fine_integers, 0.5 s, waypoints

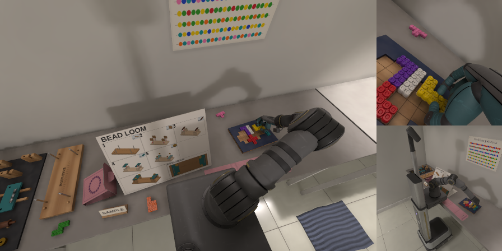R 369 -360 34, -2 21 -98, 100 10 0, 8, tips 15 24 90, 15 52 92, 5 38 53. Base. Camera 10 139 724, 56 -14 -81, -25 -97 0
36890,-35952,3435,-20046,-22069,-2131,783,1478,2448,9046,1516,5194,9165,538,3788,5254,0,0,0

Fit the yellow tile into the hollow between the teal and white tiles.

36551,-35512,3011,-19805,-22024,-2319,0,1528,2930,8828,1609,4609,8908,538,3739,5319,1,-1,1
